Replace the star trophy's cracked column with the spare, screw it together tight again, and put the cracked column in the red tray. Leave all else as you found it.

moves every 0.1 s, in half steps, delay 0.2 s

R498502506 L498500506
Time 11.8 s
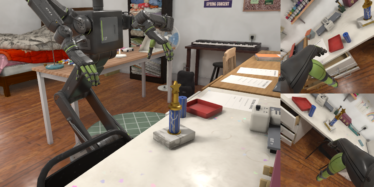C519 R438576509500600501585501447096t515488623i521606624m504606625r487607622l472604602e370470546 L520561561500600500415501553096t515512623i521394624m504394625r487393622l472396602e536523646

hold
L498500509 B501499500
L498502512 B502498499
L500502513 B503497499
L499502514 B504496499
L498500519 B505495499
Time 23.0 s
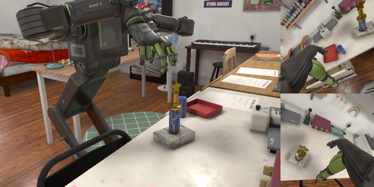C519 R508545448502600503557501418096t515488623i524605624m506606625r490540566l479539560e421509443 L523561535501600499416501554096t515512623i524395624m506394625r490460566l479461560e559526597

R501490506e504492501
hold
hold
hold
hold
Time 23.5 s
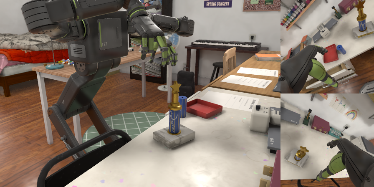C519 R509542449500600500557500418096t515488623i524605624m506606625r490540566l479539560e423506444 L523561535501600499416501554096t515512623i524395624m506394625r490460566l479461560e559526597

hold
R499496504
R498494506
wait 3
R512506505t500510501i500486501m500489500 L499506489496500499500t500490501i500514501m500511500e501492498
R525516507500498500500t500512501i500485501m500488500 L499514473491500498500t500488501i500515501m500512500e501482493
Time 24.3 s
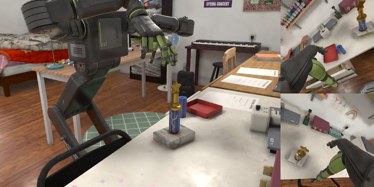C519 R508542449500600500557500418096t515488623i524605624m506606625r490540566l479539560e423506444 L523561535501600499416501554096t515512623i524395624m506394625r490460566l479461560e559526597

R541530513t500514501i500488500m500488500 L499526450487500497500t500486501i500512500m500512500e498474480
R554540516t500512500i500489500m500488500 L500536433484500497500t500488500i500510500m500512500e494470467
R561546517t500512500i500488500m500488500 L501544420483500499500t500494500i500505500m500511500
R560544515t500512500i500488500m500488500 L500546415481500498500t500495500i500505500m500505500
R547532512t500511500i500488500m500488500 L499548413481500498500t500496500i500501500
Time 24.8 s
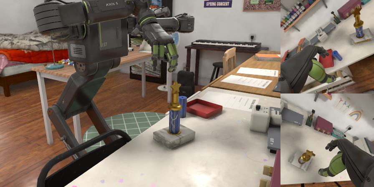C519 R520550452500600500558500419062t515508624i524583626m506586625r490540566l479539560e434509445 L523569520502599488416508553065t515494624i524415626m506414625r490460566l479461560e558522590

R530520511t500510500i500489500m500488500 L497548412481500498500t501483499i499508500m500506499r500499498l500499498
R512508507t500509500i500494500m500489500 L497548412481500498500t500496500i500503500m500503500r500499500l500499500
R502502504t500508500i500496500m500495500 L497548412481500498500t500502500i500499500m501501500
Rt500503500m500497500 L498546418481498498500r500500501l500501501
Rt500499500 L500542425481498498500
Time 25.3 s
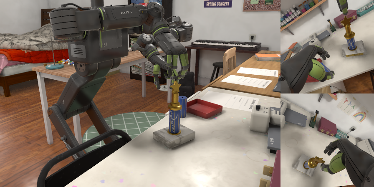C519 R528556454500600500558500419031t515523625i524569626m506569625r490540566l479539560e441511446 L523582495504596473416518551052t515486624i524419626m506418625r490459566l479460559e552532577

Rt500505499i499496499m500496499r500500499l500500499 L500532443484500497500m500499500
Rt500502500i499500500m500499500r500500501l500501500 L499520463487500497500
Ri500501500r500500501 L497508485
hold
hold
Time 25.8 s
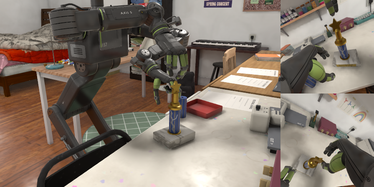C519 R528556454500600500558500419026t515526624i523567625m506567625r490540566l479539559e441511446 L523590481506592462416526548058t515489624i524417626m507417625r490460566l478461560e547539570

Rl500499500 L500498503499500502500
hold
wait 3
L500496503
L499494504
hold
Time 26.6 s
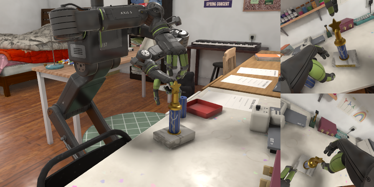C519 R528556454500600500558500419027t515525625i524568625m506567625r490540567l478539560e441511446 L523590481506592461416525548058t515489624i524417626m507417625r490460566l478461560e547539570

L500498503
hold
hold
R501506506 L502508494
R502518507 L507520485
R502534507 L510536472
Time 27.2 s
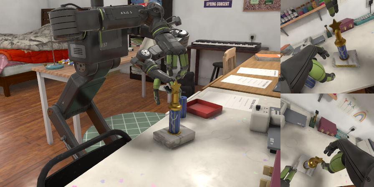C519 R528556454500600500558500419027t515525625i524568625m506567625r490540567l478539560e441512446 L523590481506592461416525548058t515489624i524417626m507417625r490460566l478461560e547539570

R501542506 L513548462
R499538504 L516556459
R499526502e501506498 L516554461498500499500e473516473
R499512502 L510544475e479504475
R500500503 L505532491e487500484
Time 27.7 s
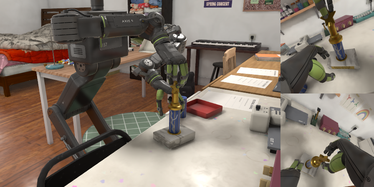C519 R528566455500600500558500419027t515525625i524568625m506567625r490540567l478539560e442516446 L526602471506592462416525548058t515489624i524417626m507417625r490460566l478461560e541545564

L502522501e494500492
L500514503e495498493
hold
hold
hold
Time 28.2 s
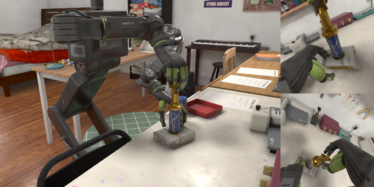C519 R528567455500600500558500419027t515525625i524568625m506567625r490540567l478539560e442516446 L528609469507592461416527547058t515489624i524417626m507417624r490460566l478461560e539544562

Lm499500501
Lm499500502
Rt500506500i500495500m500495500
hold
Rt500505500i500495500m500495500
Rt500505500i500495500m500495500 Lm499499501
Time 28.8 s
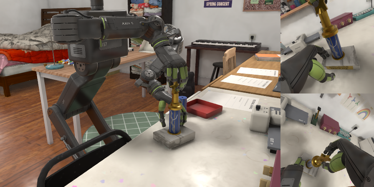C519 R528567455500600500558500419019t515530625i524564625m506564626r490540567l478539560e442516446 L527609469507592460416527547057t515489624i524417626m506417625r490460566l478461560e539544562

Rt500505500i500495500m500495500
Rt500505500i500494500m500494500
Rt500505500i500494500m500494500
Rt500505500i500499500m500500499
Rt500507497i499496498m500496497r500500499 Lm500498501
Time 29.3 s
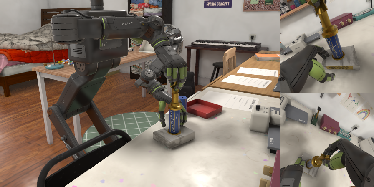C519 R528567455500600500558500419007t515536625i524558626m506558626r490540567l478539560e442516446 L527609468507592460416527547057t515489624i524417626m506417625r490460566l478461560e539544561

Rt502519492i498490496m499490495r500500497l501501498
Rt504529486i497484493m499484492
Rt504531484i496482492m499483491r500500497l501501497
R500496503500488500500r500500497
R500496503500468500500r500500497l500500498 Lm500498502
R500496503500442500500r500500497l500500498
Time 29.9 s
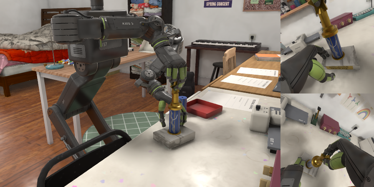C519 R528567455500600500559500419003t515538624i524557625m507557625r490540563l479540557e441516446 L527609469507592460416527547058t515489624i524417626m506417625r490460566l478461560e539544561

R500496503500418500500r500500497l500500498
R500496503500406500500e449498489
R500496503500410500500r500501497l500501498
R500496503500416497500 Lm500497501
R500496503500426497500
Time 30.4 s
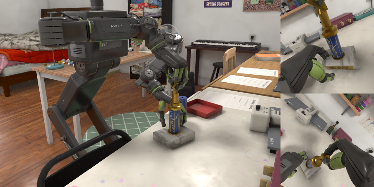C519 R528567455499600500596501471003t515538624i523557625m508556625r490540559l479540554e430517443 L527609469508592460416527547057t515489624i524417626m506417626r490460566l478461560e540545562

R500496503498440499500r500501499l500501498e507508501
R499496504500462500500
R499496504500484500500
Rr499501499
hold
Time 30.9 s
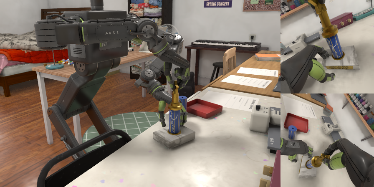C519 R528567455500600501597500523003t515538624i523557625m508556625r490541557l478542551e430519443 L528609468507592460416527547058t515489624i524417626m506417625r490460566l478461560e539544562

Rt503526488i498485494m498486493
Rt501512496i499494498m499494498
Rt500499500i500501500m500501500r501499501
Rt500497500i499503500m500503500
Rt500496500i500505500m500504500
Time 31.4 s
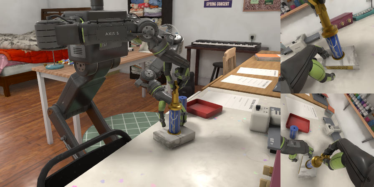C519 R528567455500600500597500523004t515537624i524557626m508557626r490542556l478542551e430519443 L527609469507592460416527547058t515489624i524417626m506416625r490460566l478461560e539544562

Rt500486500i500514500m500514500r500500503l500499503
Rt500476500i500523500m499524500r500499504
Rt500478500i500520500m499521500l501498506
Rr499499505l500499503 Lm500499501
Rl500500503
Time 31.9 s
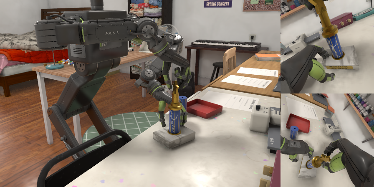C519 R528567455500600500597500523044t515518624i523577626m507577626r491540560l478541554e430519443 L527609469507592460416527547058t515489624i524417626m507415626r490460566l478461560e539544562

Rr500501503l500500502 Lm500500501
Rr500500502 Lm499501500
R502498501r500500502
R519496490498500506500l501500501 Lm499502500
R543494479497500513500
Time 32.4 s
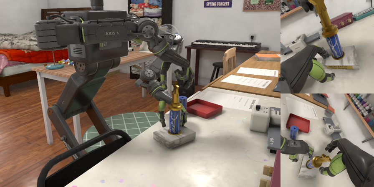C519 R528567455500600500597500523060t515509624i523584626m507584626r490540565l478540558e430519443 L528609468507592460416527547059t515490624i524417626m507414625r490460566l478461560e539544562

R558494483497502516500 Lm499503501
R561500495496502515500l500499501
R551500516497502510500 Lm499504500
R540498536497504503500
R516496550t499502500
